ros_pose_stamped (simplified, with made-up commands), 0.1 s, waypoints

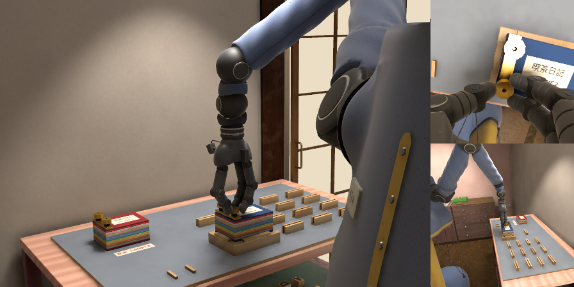R 244 -687 133, 0 0 -100, -78 -63 0, 15, tips 0 -19 176, 15 18 178, -15 18 177. Base. Camera 381 585 552, -7 -98 -20, -100 8 -2
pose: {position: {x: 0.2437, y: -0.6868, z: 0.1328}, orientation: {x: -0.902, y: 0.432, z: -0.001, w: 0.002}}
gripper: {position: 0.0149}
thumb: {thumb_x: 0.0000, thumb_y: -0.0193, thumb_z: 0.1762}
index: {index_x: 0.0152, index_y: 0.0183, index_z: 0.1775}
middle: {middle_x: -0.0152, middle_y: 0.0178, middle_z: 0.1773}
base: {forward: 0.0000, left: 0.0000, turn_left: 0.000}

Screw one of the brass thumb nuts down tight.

pose: {position: {x: 0.2436, y: -0.6884, z: 0.1332}, orientation: {x: -0.732, y: 0.682, z: -0.001, w: 0.002}}
gripper: {position: 0.0005}
thumb: {thumb_x: 0.0000, thumb_y: -0.0091, thumb_z: 0.1721}
index: {index_x: 0.0152, index_y: 0.0111, index_z: 0.1753}
middle: {middle_x: -0.0152, middle_y: 0.0118, middle_z: 0.1753}
base: {forward: 0.0007, left: -0.0001, turn_left: 0.001}
